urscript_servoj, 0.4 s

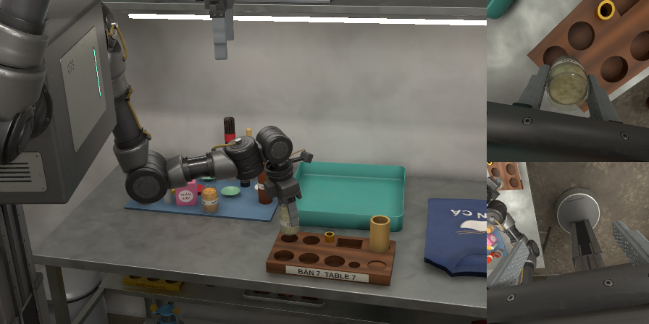R joints 157 -5 -119 99 -37 60 -154, 385 33 657, 0 0 -100, 0 -100 0, 110. L joints 8 6 8 97 15 -96 2, 481 385 108, 16 8 -98, 42 -91 -1, 47. Torso joints 923. Base. Camera 531 -1203 1004, -9 90 -42, 100 8 -5
servoj([2.7436, -0.0858, -2.0746, 1.7253, -0.6540, 1.0516, -2.6856]) # right
rq_move(0) # right
servoj([0.1326, 0.1079, 0.1384, 1.6911, 0.2648, -1.6724, 0.0319]) # left
rq_move(146) # left
set_torso([0.923])
set_base([0.000, 0.000, 0.0000])

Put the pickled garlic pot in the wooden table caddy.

servoj([2.7436, -0.0859, -2.0736, 1.7256, -0.6540, 1.0516, -2.6846]) # right
servoj([0.2280, 0.0434, 0.0608, 1.5454, 0.1784, -1.6249, -0.0521]) # left
rq_move(152) # left
